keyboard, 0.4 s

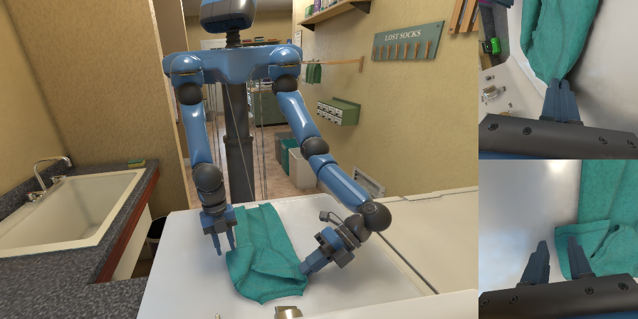R -77 495 491, 12 98 -13, 96 -8 27, 30. L 137 511 414, -80 57 -18, 57 82 5, 3. Base. Camera 1478, -3 40 91, 100 7 0

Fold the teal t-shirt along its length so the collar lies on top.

R> a2 f22 i2 e4 j1 L> x2
